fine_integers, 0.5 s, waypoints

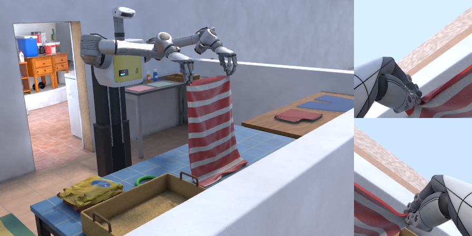R 789 -147 518, 22 0 -98, 98 0 22, 0, tips 17 42 135, 26 53 135, 7 55 136, -11 51 131. L 787 166 518, 22 0 -98, -98 -1 -22, 0, tips 17 -44 134, 25 -55 136, 3 -55 136, -11 -51 131. Base. Camera 1906 -1326 810, -69 67 -28, 71 71 -3
78901,-14750,51811,20991,21095,2376,0,1711,4215,13469,2605,5300,13539,675,5497,13591,-1123,5125,13147,78717,16593,51786,-21127,20990,-2315,0,1746,-4411,13437,2547,-5485,13596,301,-5548,13557,-1130,-5117,13108,0,0,0

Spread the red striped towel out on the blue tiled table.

72856,-14825,47716,21047,21162,2115,0,2202,8168,11380,1845,3110,12438,556,4237,12933,-1124,5077,13144,72654,16658,47743,-21184,21056,-2189,0,2243,-8088,11526,1907,-3124,12407,572,-4441,12922,-1128,-5199,13110,1,-62,-3
